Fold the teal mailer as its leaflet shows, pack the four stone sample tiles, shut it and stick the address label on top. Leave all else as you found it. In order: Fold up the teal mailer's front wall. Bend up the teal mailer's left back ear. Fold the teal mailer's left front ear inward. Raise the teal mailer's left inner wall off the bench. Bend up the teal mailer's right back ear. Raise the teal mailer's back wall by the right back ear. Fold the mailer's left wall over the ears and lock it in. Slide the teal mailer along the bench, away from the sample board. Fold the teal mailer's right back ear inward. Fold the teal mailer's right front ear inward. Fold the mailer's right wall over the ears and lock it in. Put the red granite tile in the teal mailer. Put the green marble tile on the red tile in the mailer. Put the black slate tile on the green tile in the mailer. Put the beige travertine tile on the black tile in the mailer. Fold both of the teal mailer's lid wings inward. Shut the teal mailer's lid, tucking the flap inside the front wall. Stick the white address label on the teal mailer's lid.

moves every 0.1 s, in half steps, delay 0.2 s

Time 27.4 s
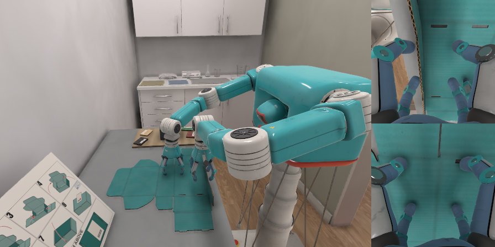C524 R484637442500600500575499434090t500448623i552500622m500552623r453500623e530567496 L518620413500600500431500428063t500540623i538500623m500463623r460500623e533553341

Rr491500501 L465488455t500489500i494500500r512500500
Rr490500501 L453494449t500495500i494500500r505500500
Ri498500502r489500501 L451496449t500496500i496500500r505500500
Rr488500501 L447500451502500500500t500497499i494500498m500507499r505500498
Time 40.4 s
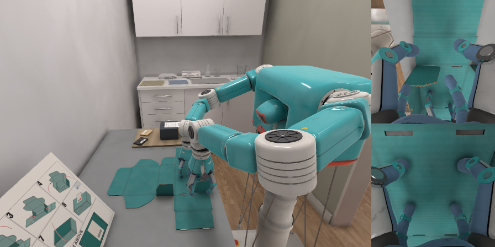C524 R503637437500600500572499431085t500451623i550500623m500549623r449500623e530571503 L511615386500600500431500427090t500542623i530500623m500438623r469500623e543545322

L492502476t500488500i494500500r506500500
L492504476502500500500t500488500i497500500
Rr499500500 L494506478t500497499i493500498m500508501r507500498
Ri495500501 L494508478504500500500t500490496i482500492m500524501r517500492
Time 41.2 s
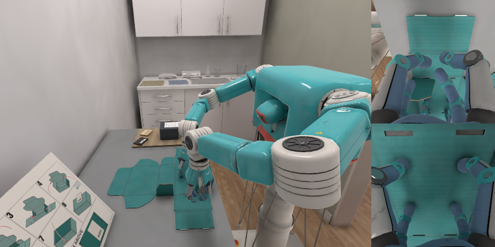C524 R503637437501600500572499431085t500451623i550500623m500549623r449500623e530571503 L509618376500600503431502427054t500519622i513500620m500452624r487500621e548546315

Rr501500501 L496518480508500500500m500512500
L494520480508500500500m500512500
L494520480508500500500m500512500
L494520480508500500500m500512500
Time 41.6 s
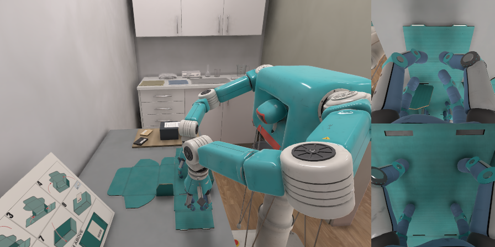C524 R503637437501600500572499431085t500451623i550500623m500549623r449500623e530571503 L508621372499600508431506428044t500520623i519500623m500463623r481500623e551548312

Rr502500500 L494520480508500500500m500512500
Rm500503500 L494520482508500500500t500491496i488500494m500510496r512500495
L496520482508500500500t500499500i501500500m500503500r500500501
L494520482508498500500t500501501i502500501m500502501r498500501
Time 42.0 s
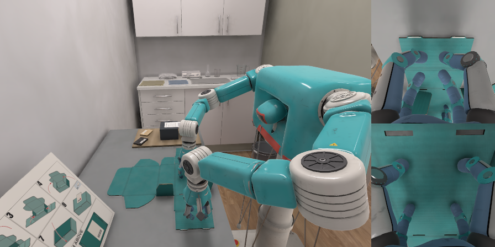C524 R503637437501600500572499431085t500451623i550500623m500549623r449500623e530571503 L507626368500599514431510428030t500520623i519500623m500477623r481500623e554551310

Rr503500501 L496522482506500500500m500500502
L496524488504500500500
L498528494504500500500t500501500i501500500
Ri494500502r504500501 L498530500
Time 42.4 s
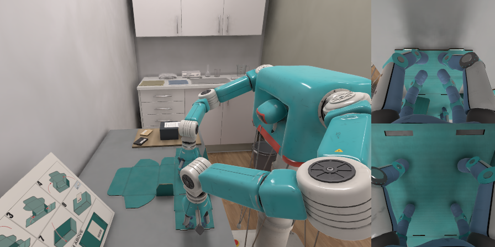C524 R503637437501600500572499431085t500451623i550500623m500549623r449500623e530571503 L506631365499598519431514429026t500519623i519500623m500480623r481500623e557553308

L500526502
hold
hold
Rr505500501 L500504508
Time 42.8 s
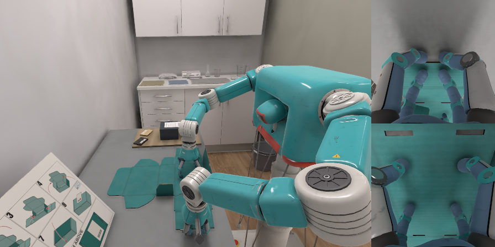C524 R503637437500600500572500431085t500451623i550500623m500549623r449500623e530571503 L505636365499598521431514429025t500519623i519500623m500480623r480500623e556556309

Rm500503501 L500504516502500498500t500502501
L500504520i501500501
L500504518506500500500e494502506
Rr506500500 L502504512516500500500i501500501
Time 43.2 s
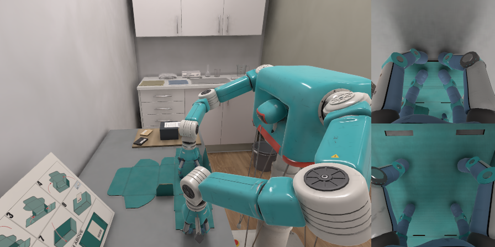C524 R503637437500600500573500431085t500451623i550500623m500549623r450500623e530571503 L505636367499598521431515429025t500519622i519500623m500480623r480500623e555556310

L504504508526500500500t500502501
L504504506530500498500t500502501
Ri493500501 L504504506532500498500
L504506506532500500500i498500501
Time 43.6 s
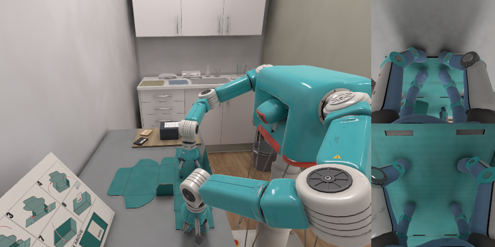C524 R503637437501600500573500431085t500451623i550500623m500549623r450500623e530571503 L505635367498595532431522431026t500519623i521500623m500480623r480500623e559557307

L504506506532500500500
Rr506500500 L504506506532500500500
L504504508532500500500
L504496510532500500500i497500500
